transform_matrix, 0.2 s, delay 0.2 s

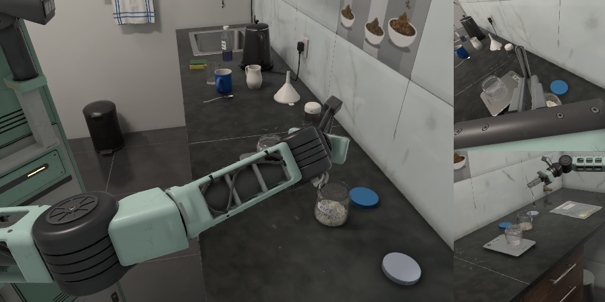R 685 544 254, -15 91 -39, 99 16 1, 9. Camera 895 -84 659, -51 65 -56, 81 59 -4
matrix: -0.072 0.987 -0.145 0.685 0.386 0.162 0.908 0.544 0.920 0.009 -0.393 0.254; gripper: 0.009

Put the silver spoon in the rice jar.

matrix: 0.001 0.992 -0.122 0.714 0.001 0.122 0.992 0.552 1.000 -0.001 0.000 0.254; gripper: 0.000
